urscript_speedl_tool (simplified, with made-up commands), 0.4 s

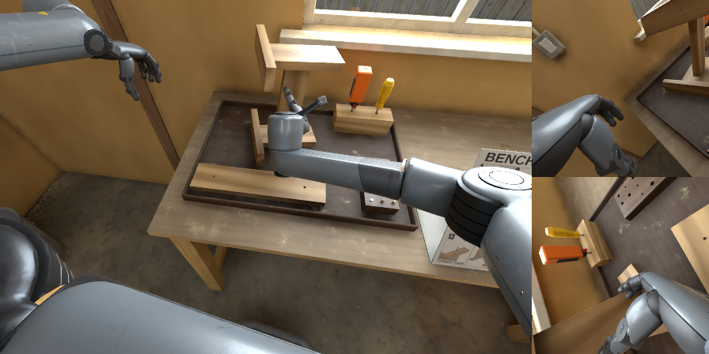R 81 439 578, -11 2 99, 44 90 3, 92, tips 17 -8 123, 29 101 125, 6 101 124, -17 101 121. L -318 371 575, 0 100 1, -31 1 -95, 67, tips 17 -5 123, 27 -89 124, 6 -88 125, -16 -88 121. Base. Camera 1465, 0 80 60, 100 0 0

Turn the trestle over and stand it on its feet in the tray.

right: speedl(in_tool([-0.007, 0.017, 0.000, -0.01, -0.01, 1.28]), a=5)
right: rq_move(8)
right: set_thumb([0.000, 0.000, 0.000])
right: set_index([0.000, 0.000, 0.000])
right: set_middle([0.000, 0.000, 0.000])
right: set_ring([0.000, 0.000, 0.000])
left: speedl(in_tool([0.000, 0.000, 0.000, 0.00, 0.00, 0.00]), a=5)
left: rq_move(77)
left: set_thumb([0.000, 0.000, 0.000])
left: set_index([0.000, 0.000, 0.000])
left: set_middle([0.000, 0.000, 0.000])
left: set_ring([0.000, 0.000, 0.000])
set_base([0.000, 0.000, 0.000])
